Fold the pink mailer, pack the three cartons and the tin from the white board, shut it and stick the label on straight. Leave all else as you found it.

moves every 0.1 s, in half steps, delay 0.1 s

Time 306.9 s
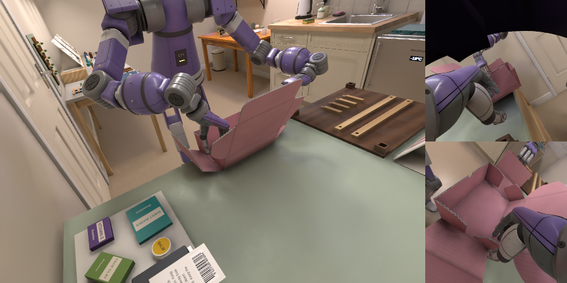C533 R488602389489597479584521551028t515526625i521569625m504568625r487566622e408550413 L558602454458587473573550547042t515482624i521425625m504425625r488424622e552567530

R500504500t500505499i500496500r500494500
Rt500504500i500496500m500495500r500494500
Ri500496500m500495500r500494500
Rt500503500i500496500m500495500r500494500
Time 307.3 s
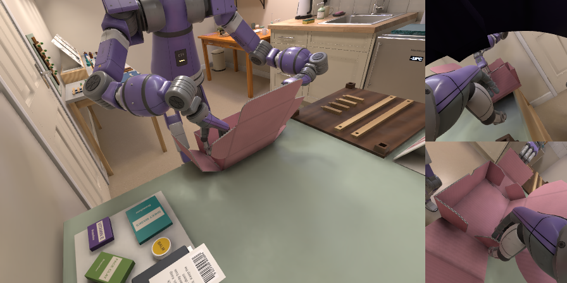C533 R488603389489597479584521551017t515531624i521564625m504563625r487559622e408550414 L558602454458587473573550547042t515482624i521425625m504425625r488424622e552567530

Rt500504500i500496500m500495500r500494500
Rt500505500i500496500m500495500r500495499
Rt499500500i500496500m500495500r500499499
Ri500495500m500495500
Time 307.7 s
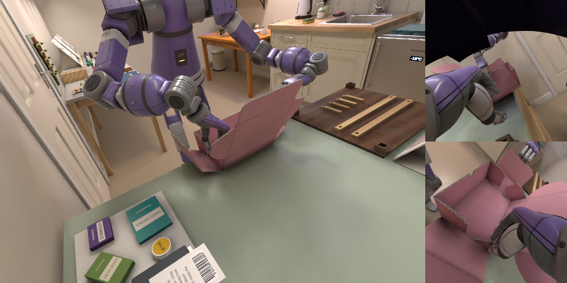C533 R488603389489597479584521551008t515535625i521560625m504556625r487553622e408550414 L558602454458587473573550547042t515482624i521425625m504425625r488424622e552567530

R500500500497500499500i500495500m500495500
R498502505492500497500t500499500i500495500
R494504511488500492500i500495500
R491508519479500485500t501507498i500497499m500498499r501499500
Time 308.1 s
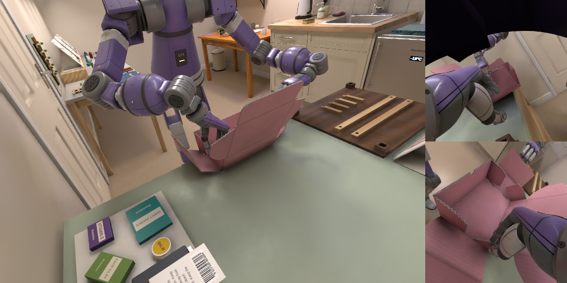C533 R488603390490596475584521550005t515533625i521554626m504551626r487554621e407551414 L558602454458587473573550547042t515482624i521425625m504425625r488424622e552567530

R488512524471500482500t502519494i499492496m500496497r501498499
R488516529467500479500t503529488i499488493m500492495r501497499
R489516526470500480500t504528488i499487493m501491495r500497499
R491516519479498485500i499485493m501490495
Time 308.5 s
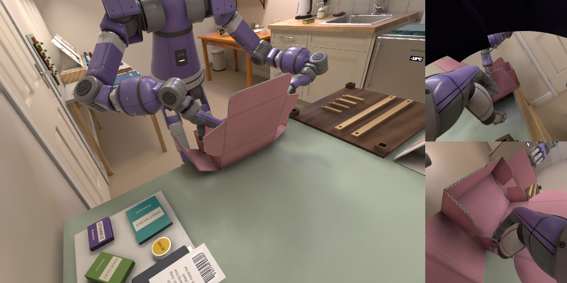C533 R486605394503590456587519546000t515538623i520551624m503551625r488551621e395554419 L558602454458587473573550547042t515482624i521425625m504425625r488424622e552567530

R494514511488498492500t503525489 L500500500
R498510505495500498500r500498499
Rt502526488 L500500500
hold
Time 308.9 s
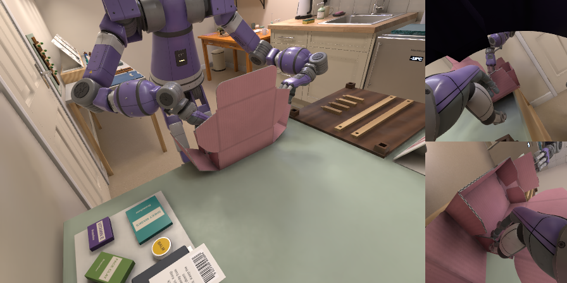C533 R485606396509585449588518545000t516538624i524550624m504550624r488550620e390556424 L558602454458587473573550547042t515482624i521425625m504425625r488424622e552567530

hold
L489492485500504500500
L479484470498506501500
L472482464495506504500
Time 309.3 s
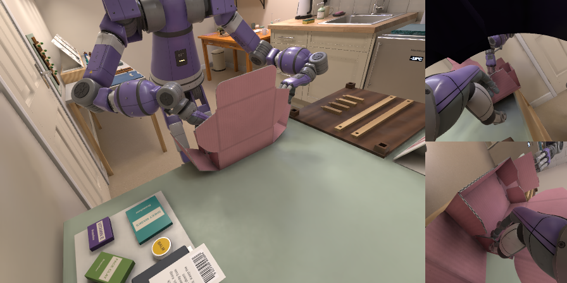C533 R485607396508585449588518545000t516538624i525550624m503550624r488549620e390556424 L557601452457587474574550546042t515482624i521425625m504425625r488424622e552567529

L468484470495504509500
L465488473493502514500
Rt501527488i495485492 L462488477490502517500
L462490477489500520500
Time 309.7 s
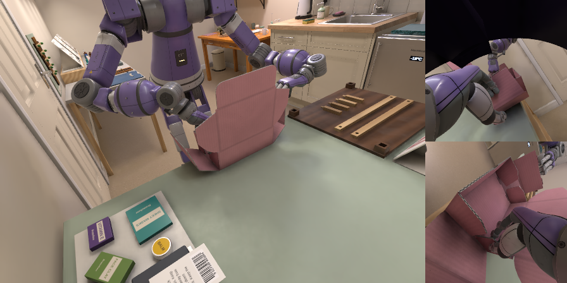C533 R485607396508585449588518545000t516538624i524550624m503550624r488549620e390556424 L550598446450582471571557541042t515482624i521425625m504425625r488424622e550569525

L462490477489500520500
L462498477490500517500
L462506477491500515500
L462516477491500515500
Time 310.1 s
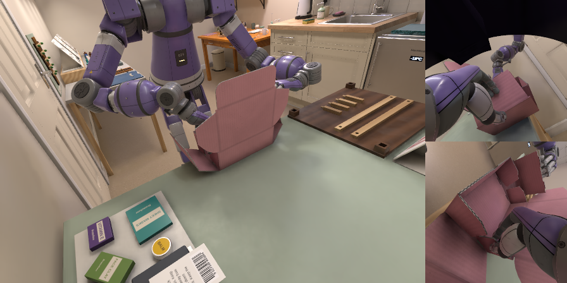C533 R485607396508585449587518545000t515538623i520551624m503550624r488549620e390556424 L542596441440572465563569536042t515482624i521426625m504425625r488424622e545573521

L462518477493500514500
Rt502526488r501498499 L462510477495500509500i500499500
L463504479
L472500484505500491500
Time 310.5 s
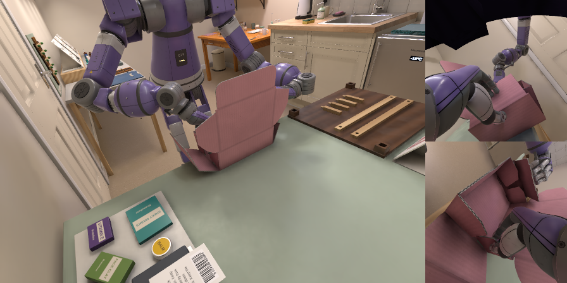C533 R485607396508585449587518545000t515538623i520551624m503550624r488549620e390556424 L533598436435565462557576533042t515482624i521425625m504425625r488424622e540576518

L479502487511500480500
L485504491515500472500
L488506492517498469500i500501500
L489508494519498468500
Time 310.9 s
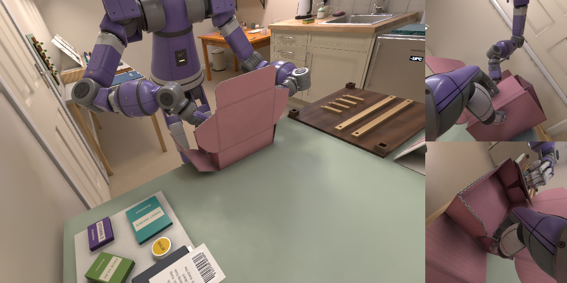C533 R485607396508585449587518545000t515538623i520551624m503550624r489549619e390556424 L529599434445577468567564538043t515482624i521424625m504425625r488424622e539576518

L491512495519500468500
L491516495519500468500m501502500
L494516496519500468500m501504500
L497514497513500479500m501506500
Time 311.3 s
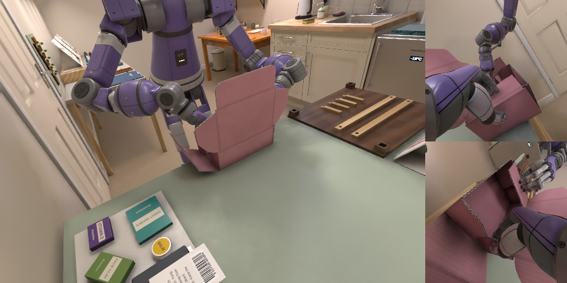C533 R485607396508585449587518545000t515538623i520551624m503550624r489549619e390556424 L528601433464591479579542546046t515482624i521423625m504420625r488424622e542575519

Lm500507500
Li500502500m500506500
L501504502502500499500
Li500501500m500506499
L503506501m500506499
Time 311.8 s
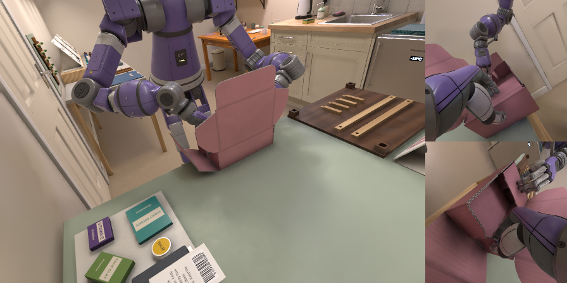C533 R485607396508586449587518545000t515538623i520551624m503550624r489549619e390556424 L528602433470594482581535547043t515482624i521426625m504423626r488424622e543574519

L503508501503500497500i500499500m500506499
L498512501509500485500m500507499
L495520498518500475500
Rt501525488 L495530498519500473500
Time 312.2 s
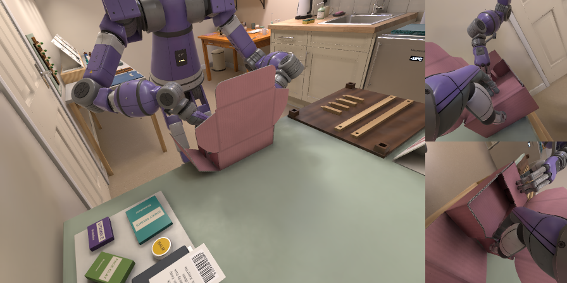C533 R485607396508585449587518545000t515538623i520551624m503550624r489549619e390556424 L527602433476596485583529548043t515482624i521425625m504423626r488424622e544574519

L494534496517500473500m500507499
L494536496513500479500m500504499
L494538496511500485500m500502499
L495540498506500489500m500501500
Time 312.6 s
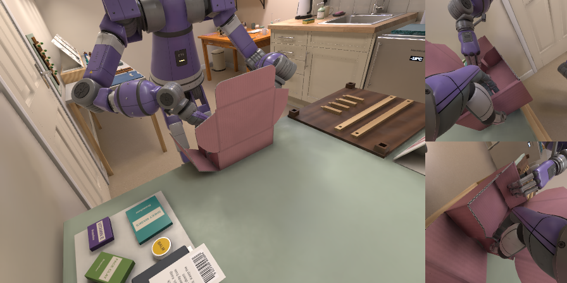C533 R485607396508586449587518545000t515538623i520551624m503550624r489549619e390556424 L527609432492600496586509550041t515482624i521425625m504428624r488424622e544573515

L497538497503500492500
L499526498m500500501
Lm500499500
L500502500
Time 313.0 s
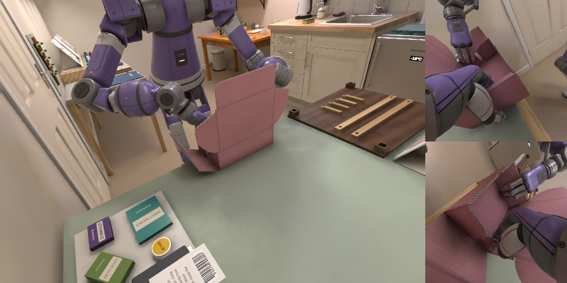C533 R485607396508586449587518545000t515538623i520551624m503550624r489549619e390556424 L526615432497600498586504550041t515482624i521425625m504427625r488424622e543574514

Lm500499500
hold
L500500500502500499500t500498500i500503500r500503500
L502500499t500496500i500505500m500500501r500505500
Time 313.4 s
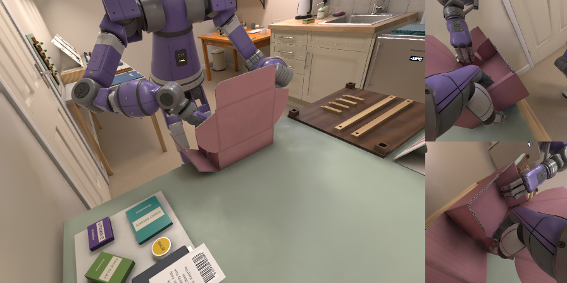C533 R485607396508586449587518545000t515538623i520551624m503550624r489549619e390556424 L526615432497600498586504550042t515482624i521425625m504426625r488424622e543574514

L506500500501500497500i500502500r500505500
L508500499501500497500t500496500i500499500r500505500
L508500499503500497500t500497501r500501500
L506500500t500497501
